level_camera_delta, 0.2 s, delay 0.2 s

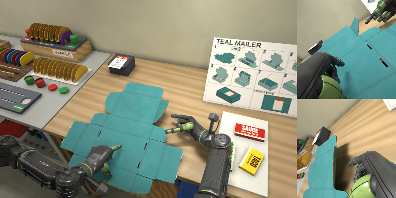R 45 673 547, -96 15 22, 26 29 92, 72, tips 15 -12 123, 16 105 124, 6 44 75, -10 40 66, -21 39 60. L -182 722 416, 25 90 35, -33 42 -85, 72, tips 15 12 123, 15 -106 124, 6 -44 75, -10 -40 67, -21 -39 60. Base. Camera 1580, -5 69 72, 100 7 0

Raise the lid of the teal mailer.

R447507520501495503499t500500500i500500500m500500500r500500501l500500500 L500503501501500500499t500500500i500501500m500500500r500500501l500500500 B500500500
